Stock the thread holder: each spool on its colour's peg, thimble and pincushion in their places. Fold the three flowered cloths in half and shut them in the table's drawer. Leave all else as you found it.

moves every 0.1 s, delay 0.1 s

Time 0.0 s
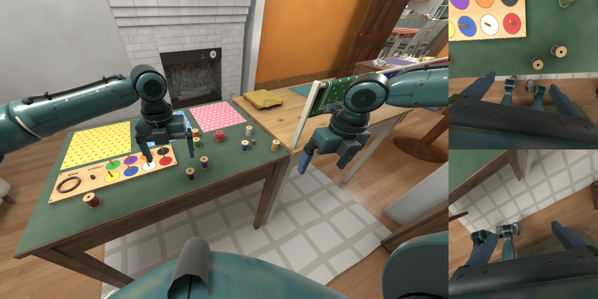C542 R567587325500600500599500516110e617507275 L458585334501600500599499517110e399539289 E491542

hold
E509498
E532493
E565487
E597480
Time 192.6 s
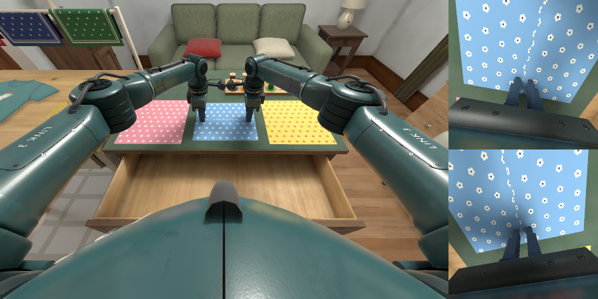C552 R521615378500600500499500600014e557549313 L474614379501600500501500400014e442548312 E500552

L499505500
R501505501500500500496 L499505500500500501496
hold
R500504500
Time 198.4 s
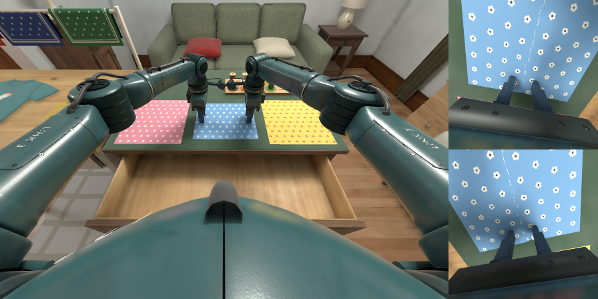C552 R521615378500600500499500600035e558549313 L474613379500600500501500400035e441548312 E500552

R500503500 L500503500
R500504500 L500503500
L500504500
hold
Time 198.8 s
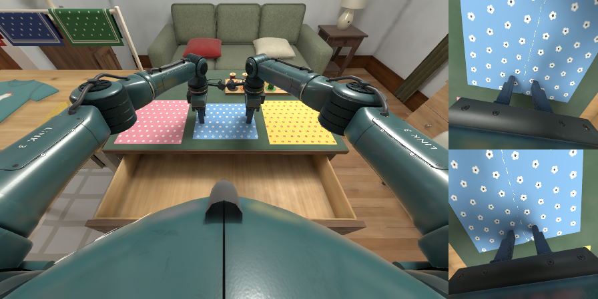C552 R521615378500600500499500600035e558549313 L474614379500600500501500400035e442548312 E500552

hold
R500503500500500500505 L500504500500500500505
hold
hold
R500502499 L500503499
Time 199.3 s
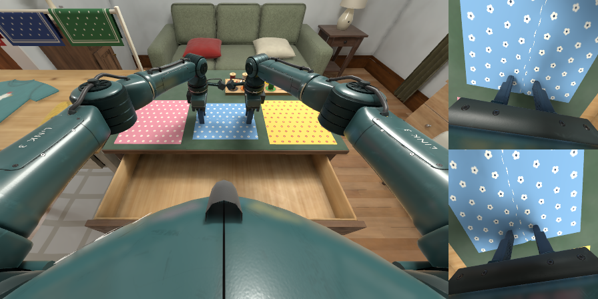C552 R521615379500600500499500600040e558549313 L474614379500600500501500400040e442548312 E500552

R500501499500500500505 L500503499500500500506
R500502500
hold
R500503500 L500504500
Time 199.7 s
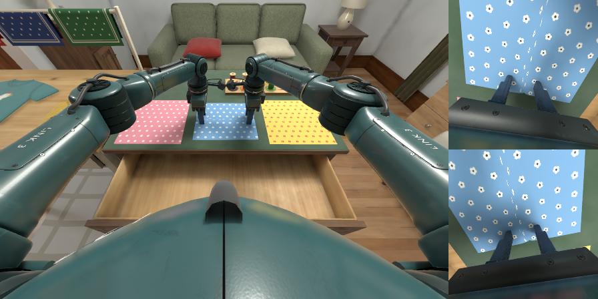C552 R521615378500600500499500600045e558549313 L474614379501600500501500400045e442548312 E500552

R500503500500500500505 L500504500499500501505
hold
R500504499 L500504499500500500500
hold
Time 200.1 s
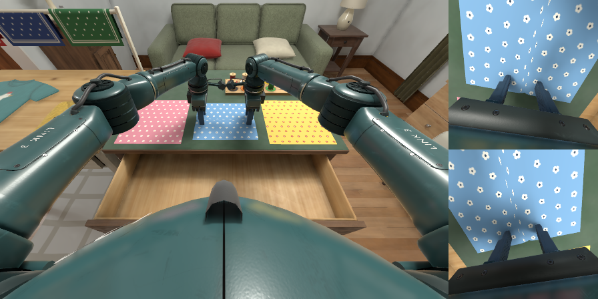C552 R521615379500600500499500600049e558549313 L474614379500600500501500400050e443548312 E500552

R500504500500500500506 L500503499500500500506
hold
R500504499
L500504500
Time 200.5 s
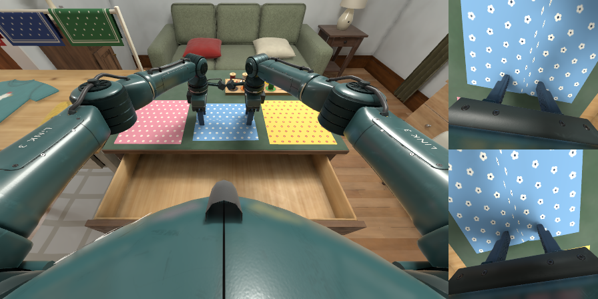C552 R521615379500600500499500600055e558549313 L474614379500600500501500400056e442548312 E500552

R500504499499500500505 L500504500500500500505
hold
R500503499500500500500
hold
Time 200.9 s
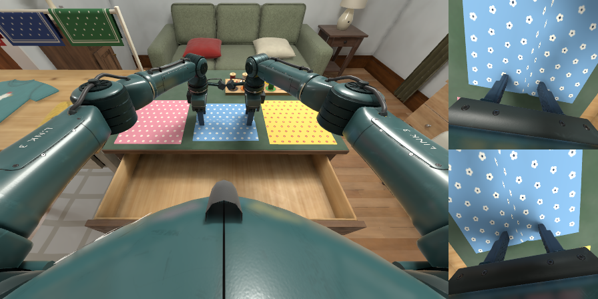C552 R521615379500600500499500600060e557549313 L474614379501600500502500400060e442548312 E500552

R500504500500500500506 L500503499500500501505
hold
L500504499
hold
R499504499500500500505 L500504500500501500506
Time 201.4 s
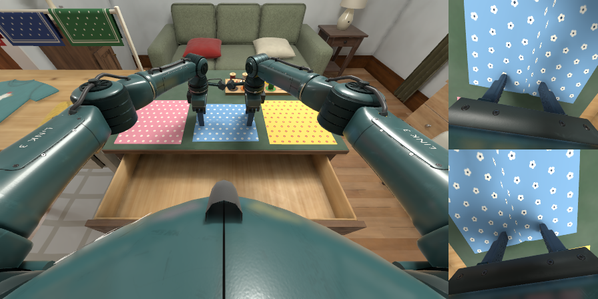C552 R522615379500600500499500600065e557549313 L474614379500600500502500400065e442548312 E500552

hold
L500504499500500500500
hold
R500503499500500500506 L500503499500500500506
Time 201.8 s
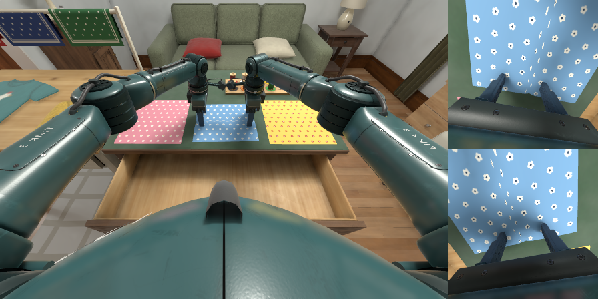C552 R521615379500600500499500600070e557549313 L474614379500600500501500400070e442548312 E500552

hold
L500504500
R500504500
R500504500500500500505 L500504500500500500505
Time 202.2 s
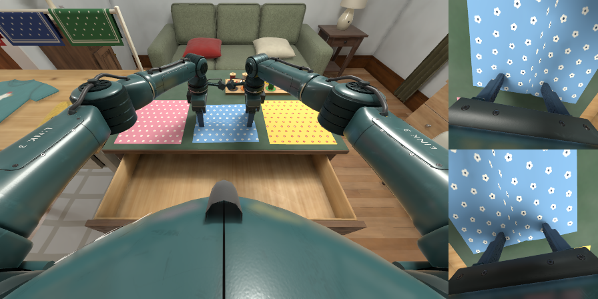C552 R521615378500600500499500600076e558549313 L474614379500600500501500400076e442548312 E500552

hold
hold
hold
R499504499500500500506 L500503499500500501505
hold
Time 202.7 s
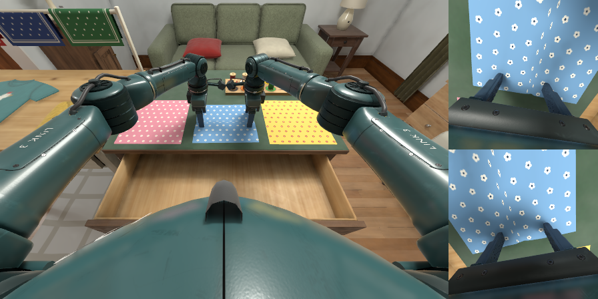C552 R522615379500600500499500600080e557549313 L474614379501600500501500400081e442548312 E500552

L499504500
hold
hold
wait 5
R500505499499500500500 L500505500499500500500
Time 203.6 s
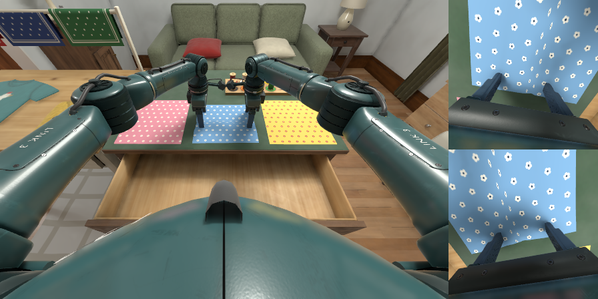C552 R521615379500600500499500600086e557549313 L474614379500600500501500400085e442548312 E500552

hold
hold
R499506499499500501497
R499506499499500501496
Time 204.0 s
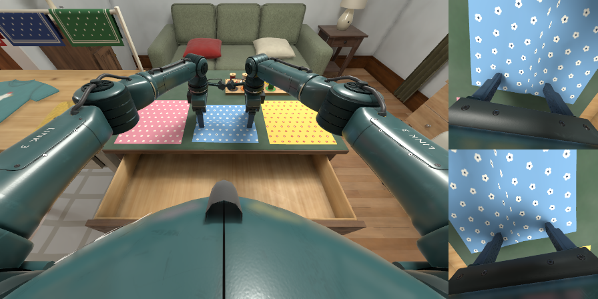C552 R521615379500600500499500600086e557549313 L474614379500600500502500400086e443548312 E500552

L499506500
R500506499499500500503
hold
R500506500
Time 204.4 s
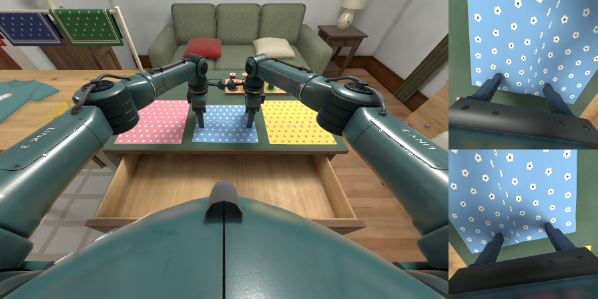C552 R521615379500600500499500600085e557549314 L474614379500600500502500400086e443548312 E500552

hold
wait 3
R500506501499499500504 L499506500499501500504
L499506501
R500506502499500500505 L500505502499500501506
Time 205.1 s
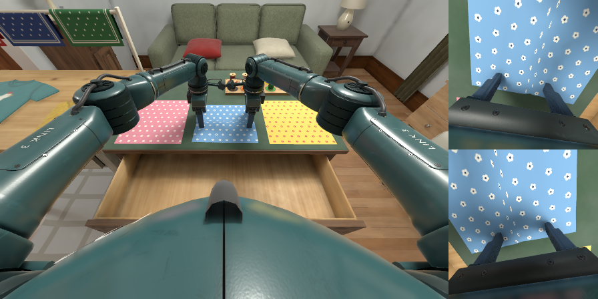C552 R521615379500600500499500600088e557549314 L474614379501600500501500400087e443548312 E500552

R500505502 L500506502
R500506502499500500504 L499506502499500500504
R500506503 L499506502
R500506503499500500504 L499505502499500500504
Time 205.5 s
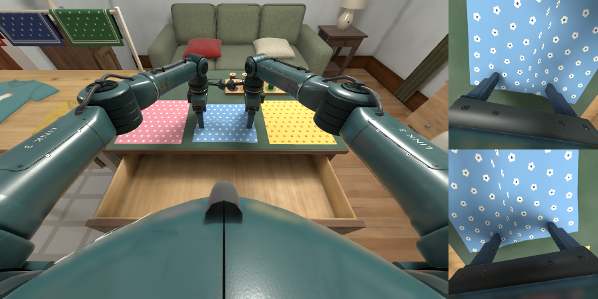C552 R521615379500600499499501600095e555549314 L474614380500600500501500400095e445548312 E500552

R501505503 L499506503
R501506502499500501504 L499506503499500501504
R501506502
R501506502499500500505 L499505501499500500505
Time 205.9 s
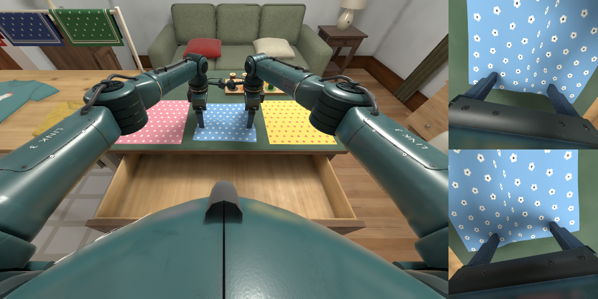C552 R521615380500600499499501600102e553549314 L474614381500600500501500400102e449548312 E500552

R501506503 L499505502
R500506502499500500504 L499506502500500500504
R501506502 L499506502
hold
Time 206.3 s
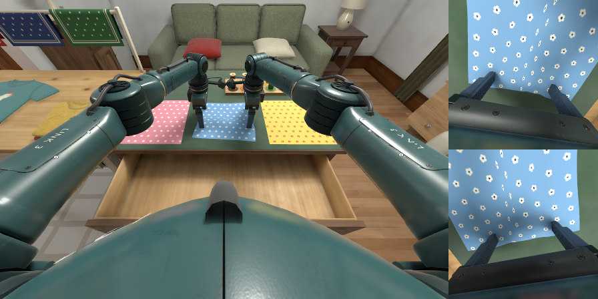C552 R521615381500600499499501600109e550549313 L474614382501600500501500400110e450548312 E500552

R501505500
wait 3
R500504500 L499504501
R500502500 L499503501
R501499500499499500500 L499500501
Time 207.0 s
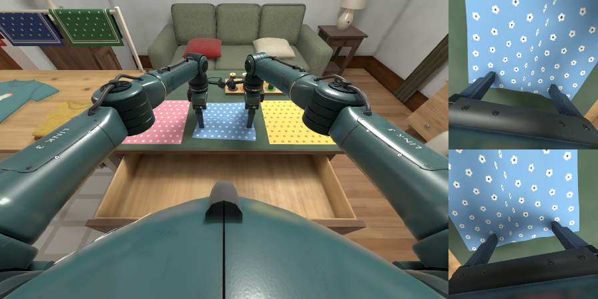C552 R521615382500600499500501600109e549549313 L474614382501600500501500400110e451548311 E500552

R501495500 L499496501
R500491499 L499491500
R499489499500500500500 L500489499500500501500
R500490500 L500490500
